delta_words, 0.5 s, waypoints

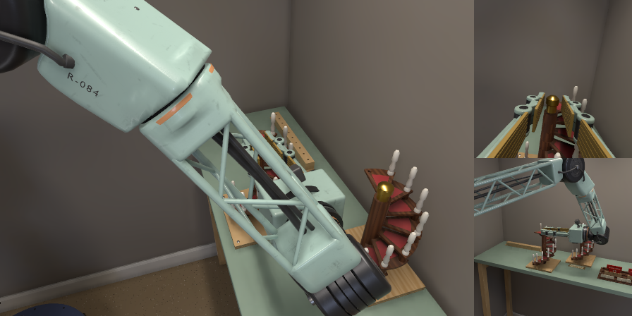R 21 416 553, -27 6 96, 96 0 27, 38. Base. Camera 652, -4 63 78, 100 7 0

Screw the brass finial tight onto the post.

R left 1 up 8 away 5 tipnear 33 ccw 12 tipright 13 B500500500
